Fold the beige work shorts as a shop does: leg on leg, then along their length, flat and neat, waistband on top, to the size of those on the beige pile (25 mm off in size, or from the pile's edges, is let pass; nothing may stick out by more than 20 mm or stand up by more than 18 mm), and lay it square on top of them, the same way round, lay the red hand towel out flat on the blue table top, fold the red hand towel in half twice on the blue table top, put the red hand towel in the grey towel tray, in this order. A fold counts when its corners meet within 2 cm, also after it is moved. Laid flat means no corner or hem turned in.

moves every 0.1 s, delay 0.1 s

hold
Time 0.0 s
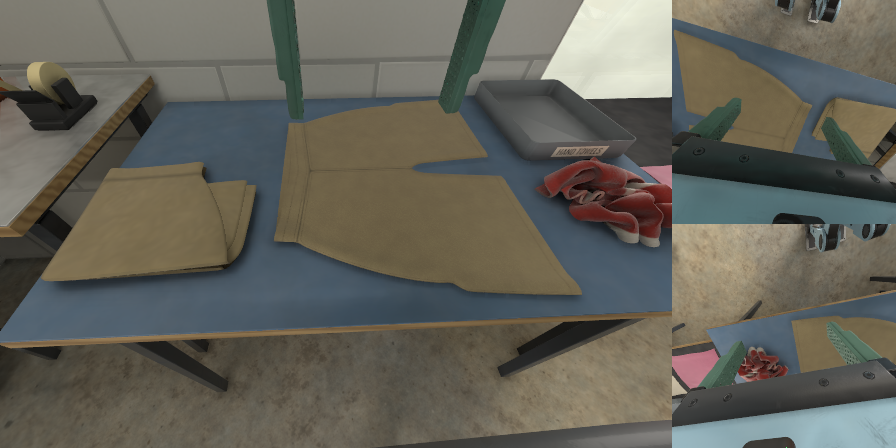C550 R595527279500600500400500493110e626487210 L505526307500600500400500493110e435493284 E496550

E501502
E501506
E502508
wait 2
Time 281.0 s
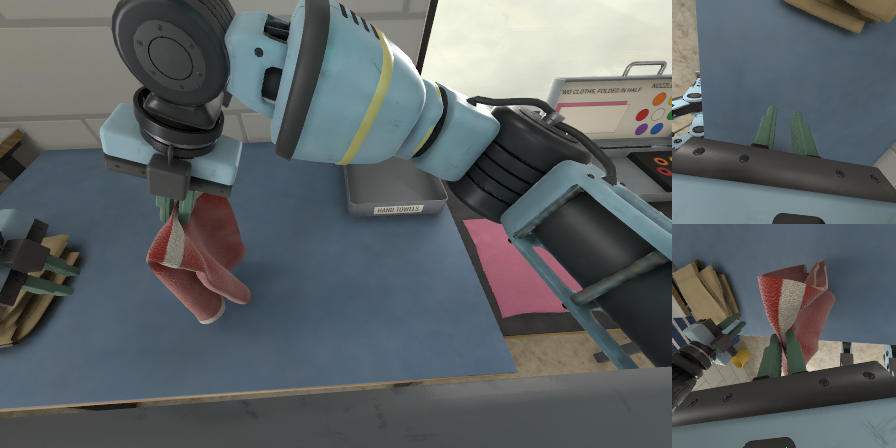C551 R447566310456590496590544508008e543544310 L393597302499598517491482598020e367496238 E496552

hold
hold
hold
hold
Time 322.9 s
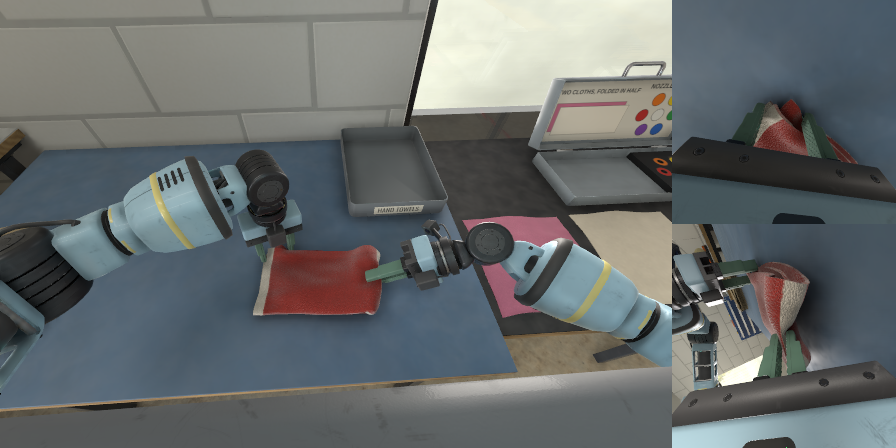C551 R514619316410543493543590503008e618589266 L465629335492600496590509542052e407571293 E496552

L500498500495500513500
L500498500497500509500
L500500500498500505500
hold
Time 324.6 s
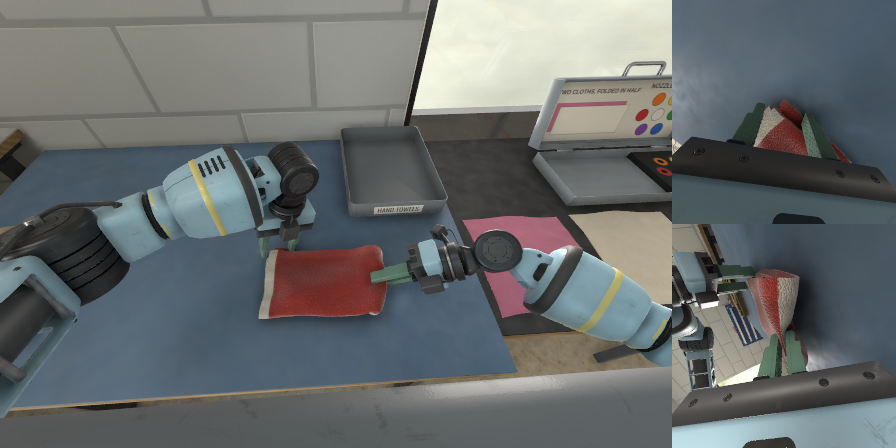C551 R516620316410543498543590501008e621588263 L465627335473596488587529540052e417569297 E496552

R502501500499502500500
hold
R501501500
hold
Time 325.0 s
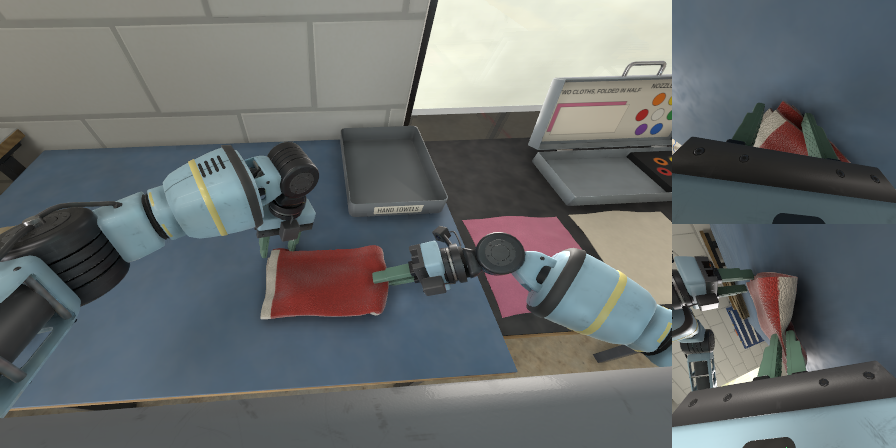C551 R517621316410544500544590500008e621588262 L465627335473596488587529540052e417569297 E496552

hold
hold
hold
L498491500500500500497e496490503
L496482500e492481504
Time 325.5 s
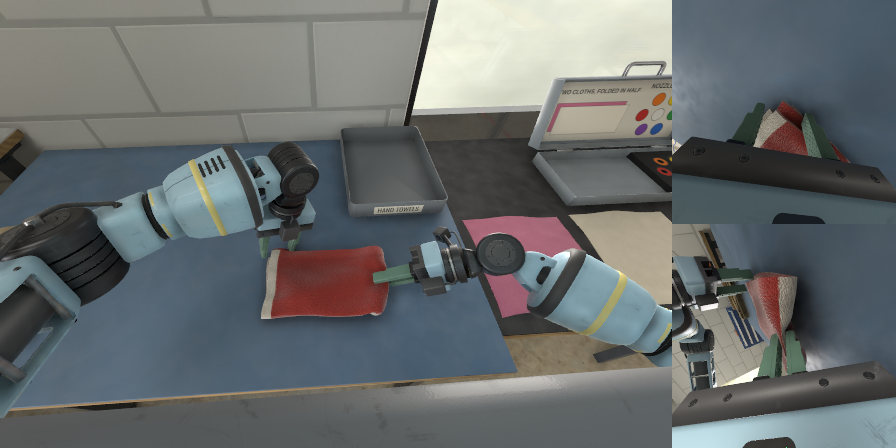C551 R517621315410544500544590499008e622588262 L465625335474596488587529540050e417567297 E496552

R500499500 L496484501502501496500e485486500
L497493500503502491500e479496494
L495499499504502487500
L495498498504502486500
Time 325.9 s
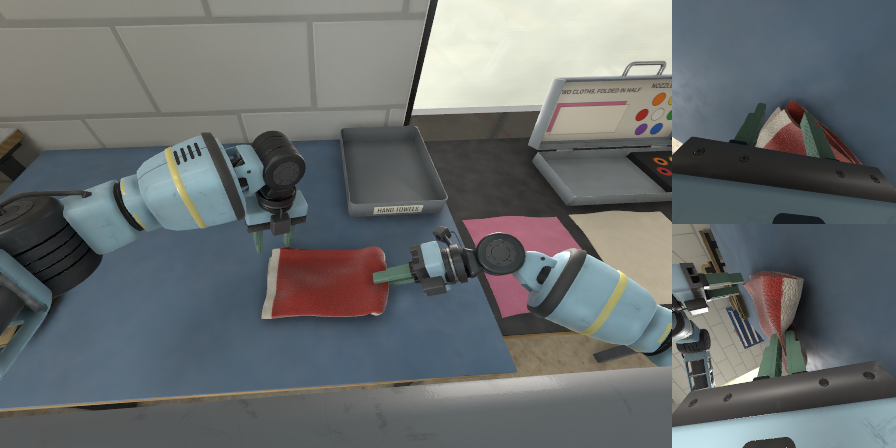C551 R517621316410544500544590500008e622588262 L463622335485599492591517539049e408564296 E496552

L494498497504502485500
L494497497505503484496
L492498496506503483500
L492498495506503482500
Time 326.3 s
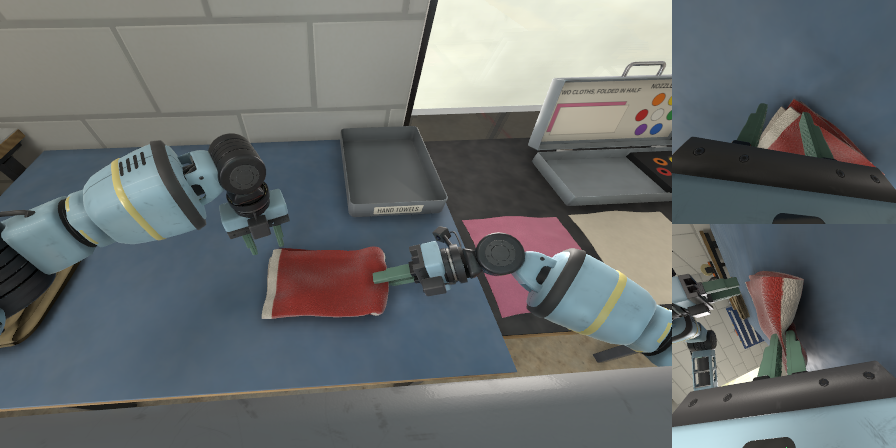C551 R517621316410543500543590500008e621588262 L460621334508600500593493536045e394567288 E496552

L492498495506503482500
L492498495506503482497
L493498495505503481500
L494498495505503481500
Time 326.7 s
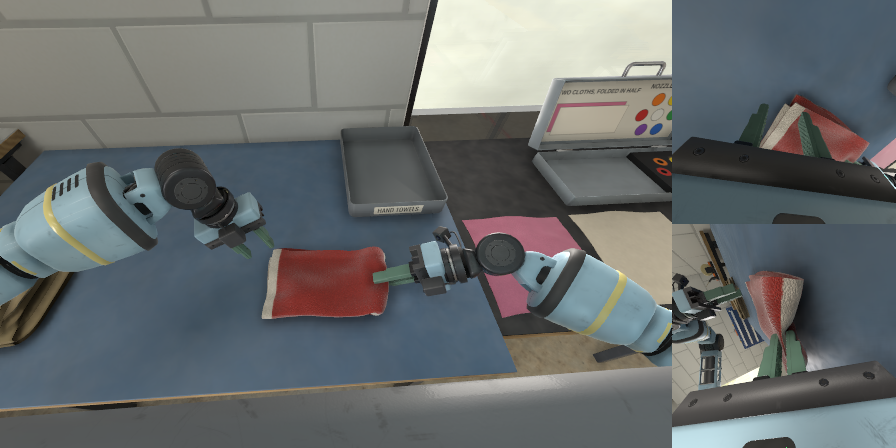C551 R517621316410544500544590500008e622588262 L457620332531595507590469530042e384570279 E496552

L495498496506503482500
L496498496506503482497
L498499497506503483500
L498501498505502483500
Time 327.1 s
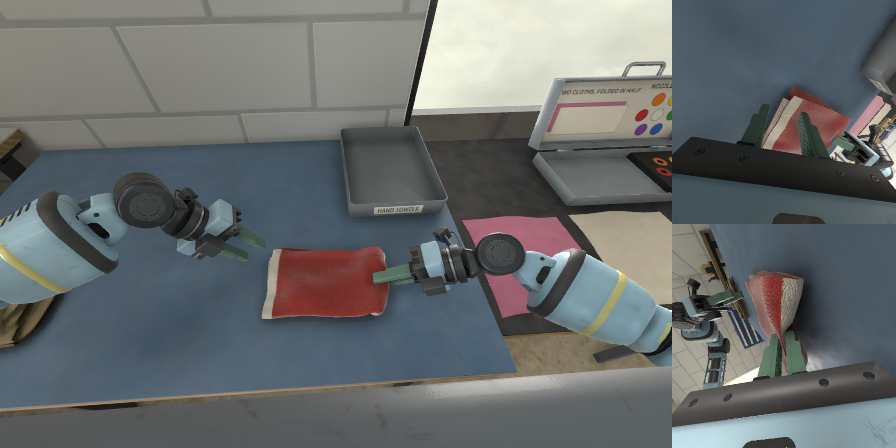C551 R517621316410544500544590500008e622588262 L455619330555582512579443523039e375573267 E496552

L499503499505502484500e491507482
L499505499505502485500
L499505499504502487500
L499505499504502488497
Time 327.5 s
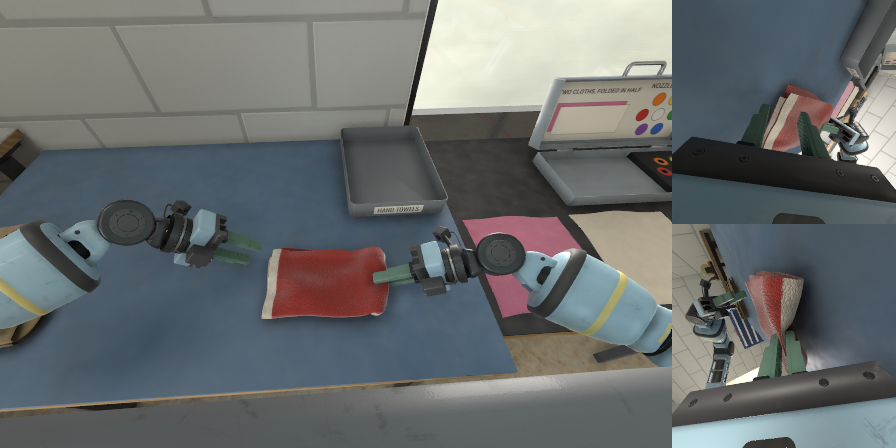C551 R517621315410544500544590499008e622588262 L455620329573567515565426515039e371576259 E496552

L500505499503502490500
L500505499503501492500
L501502499502501495500
hold
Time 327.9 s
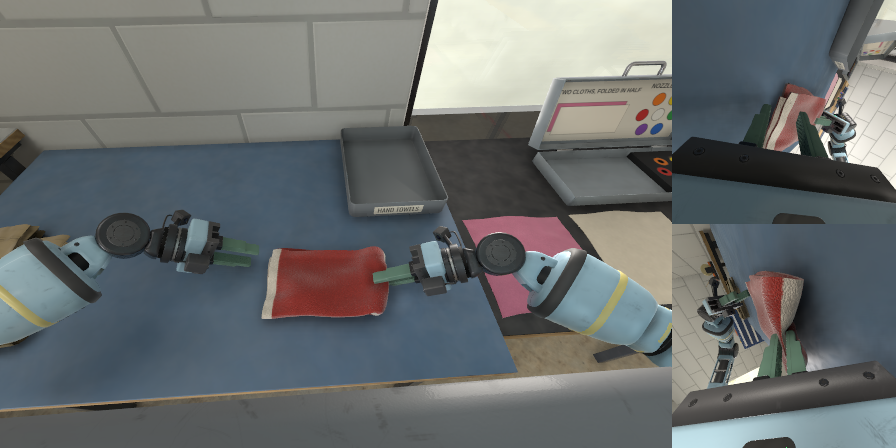C551 R517621316410544500544590500008e622588262 L455622328582555516554416510036e371581254 E496552

hold
L500501500
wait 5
L501500500
hold
hold
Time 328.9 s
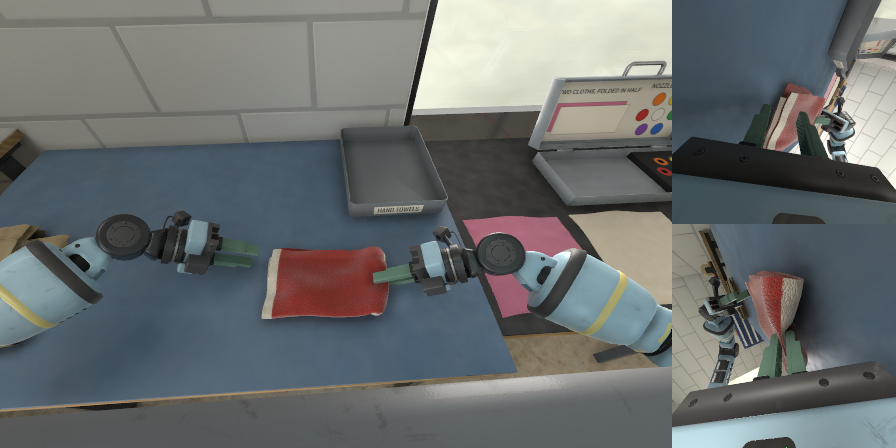C551 R517621315410544500544590500008e622588262 L455622329582555516554416510036e371582254 E496552

hold
L503500500
L506500500500502500500
L508500499500503500500
L509500500500503500500
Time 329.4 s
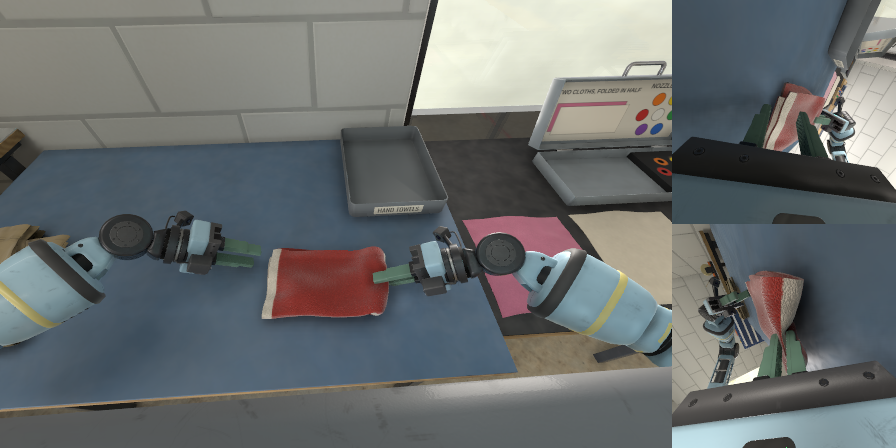C551 R517621316410544500544590500008e622588262 L457622329582555515554416509036e372582255 E496552

L510499500500503500500
L511499500500503500500
L510500500500503500500
L510500500500503500500
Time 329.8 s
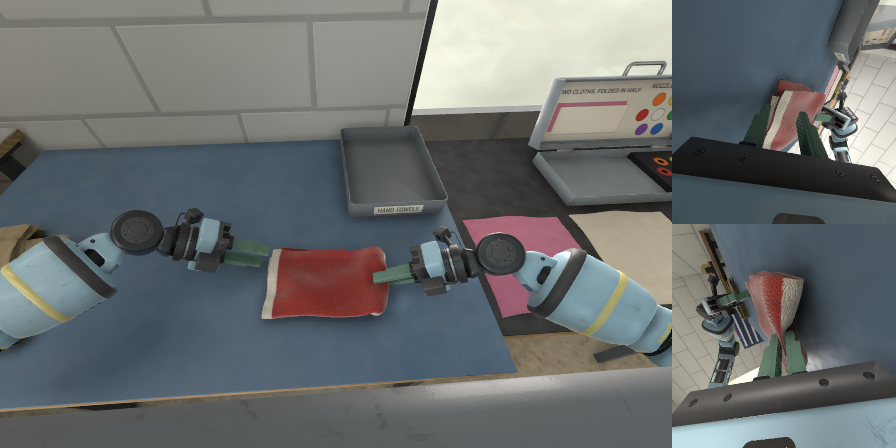C551 R517621316410544500544590500008e622588262 L461622328583555511554416507036e374583258 E496552

L509499500500503500500
L507499500
L504500500500501499500
hold
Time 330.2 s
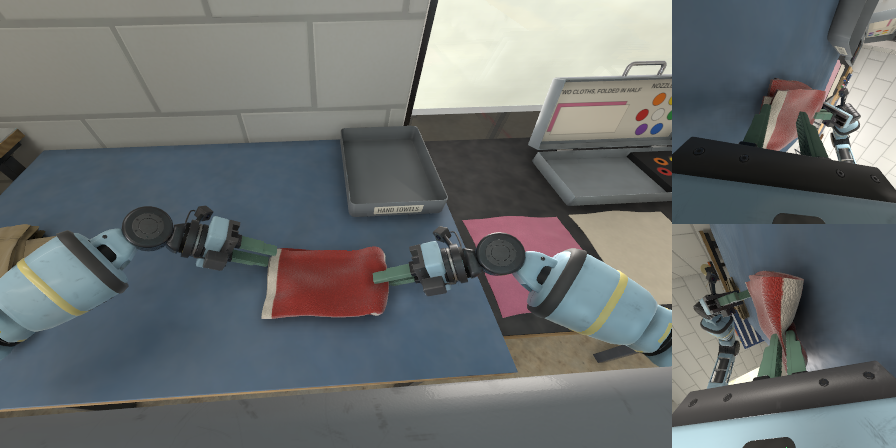C551 R517621315410544500544590500008e622588262 L464622328583555508555416505036e376584260 E496552

hold
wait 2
L500501500
L500502500e499497502
L500502500
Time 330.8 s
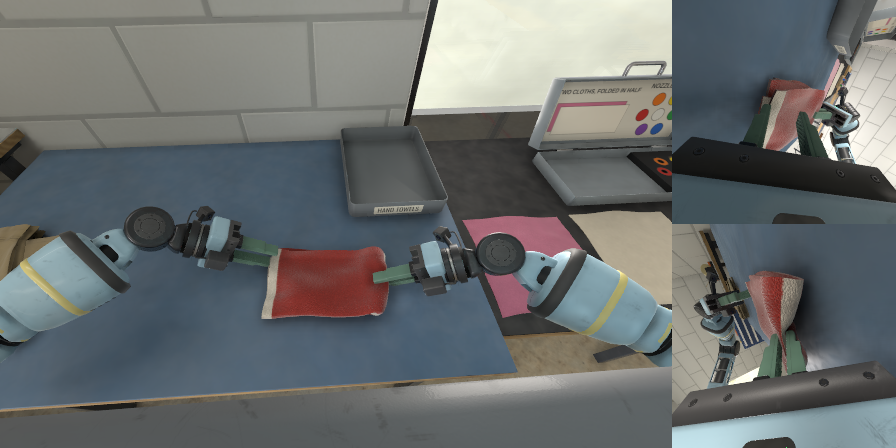C551 R517621316410544500544590500008e622588262 L465622328584554508554416505036e377585260 E496552

L499502501
L500502500
L501502500
hold
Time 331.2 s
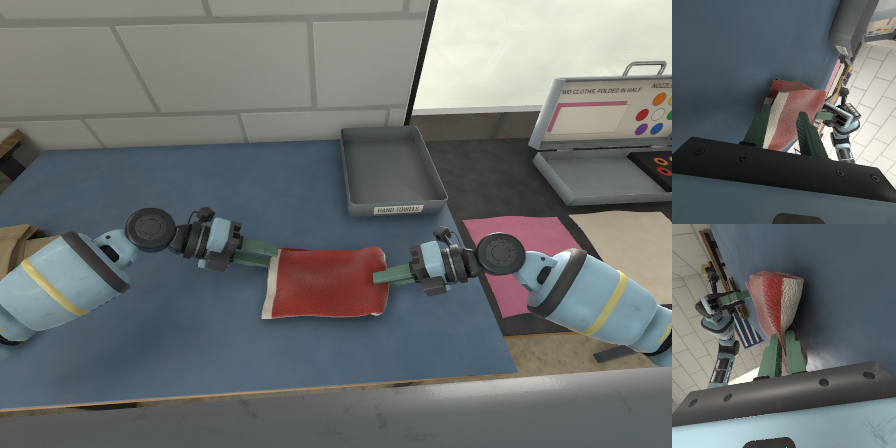C551 R517621315410544500544590500008e622588262 L465623328584554508554416505036e377584260 E496552

L500502500
L500502500
L500502500
hold
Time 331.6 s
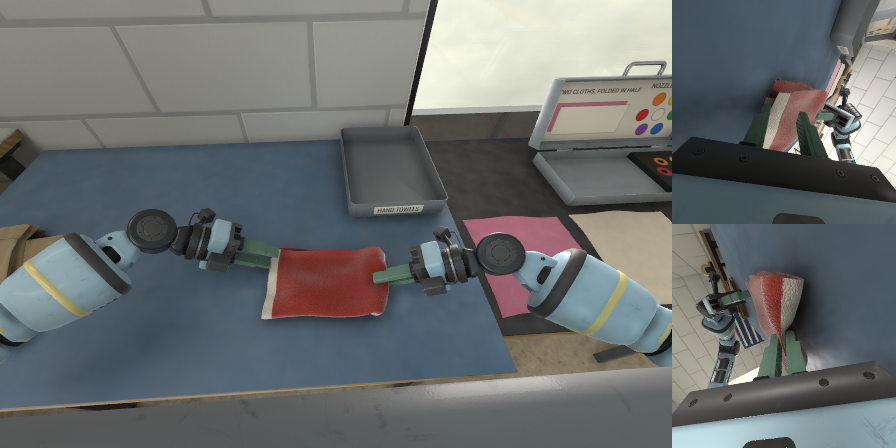C551 R517621315410544500544590500008e622588262 L465623328584554508554416505036e377585260 E496552

L500502500
hold
L500502500
L500502500
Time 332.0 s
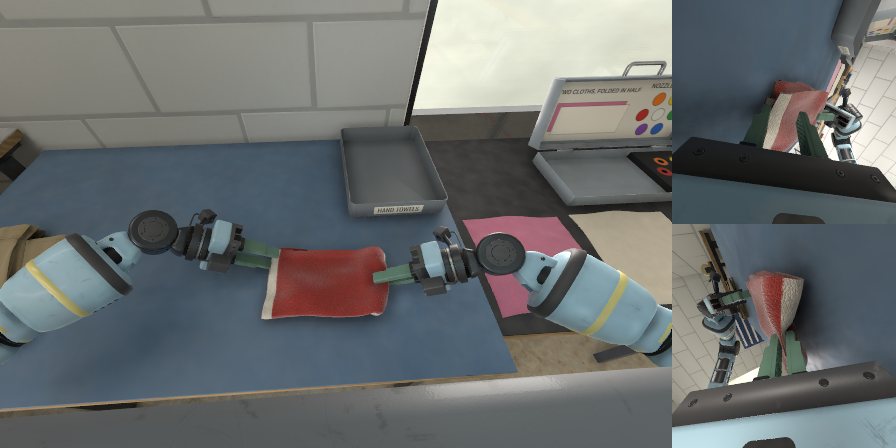C551 R517621316410544500544590500008e622588262 L465624328584554508554416505036e377585260 E496552

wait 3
L500501500
hold
L501501500
L501501500
